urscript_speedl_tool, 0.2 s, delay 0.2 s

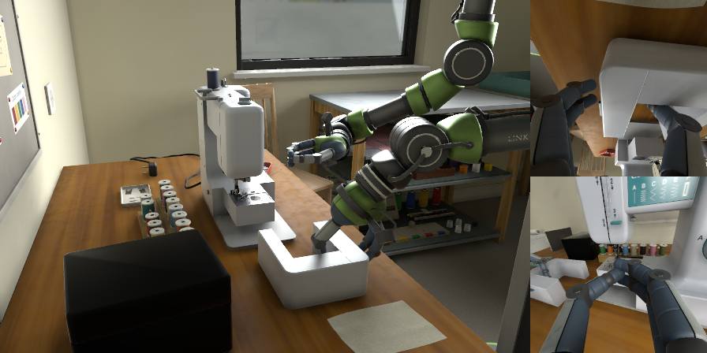R 64 296 950, -80 7 -60, -60 0 80, 0, tips 0 0 142, 12 2 145, -12 2 145. L 138 385 673, -10 95 29, -95 -1 -30, 60, tips 0 39 145, 12 -38 146, -12 -38 146. Base. Camera 433, 0 34 94, 100 0 0

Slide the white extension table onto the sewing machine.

speedl(in_tool([0.000, 0.000, 0.000, 0.00, 0.00, 0.00]), a=5) # right
rq_move(254) # right
set_thumb([0.000, 0.000, 0.000]) # right
set_index([0.000, 0.000, 0.000]) # right
set_middle([0.000, 0.000, 0.000]) # right
speedl(in_tool([0.000, 0.000, 0.000, 0.00, 0.00, 0.00]), a=5) # left
rq_move(193) # left
set_thumb([0.000, -0.021, 0.001]) # left
set_index([0.000, 0.020, 0.001]) # left
set_middle([0.000, 0.020, 0.001]) # left
set_base([0.000, 0.000, 0.00])
